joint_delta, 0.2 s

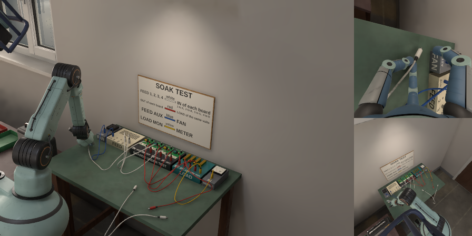R joints -21 38 123 -19 -32 60, 477 257 26, 53 43 -73, 83 -43 35, 30, tips 0 -7 146, 47 27 147, -7 4 146. Torso joints 262. Base. Camera -757 -1201 1131, 74 51 -45, 58 -81 3

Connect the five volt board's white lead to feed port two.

R520531529487358488498t500500500m501499499
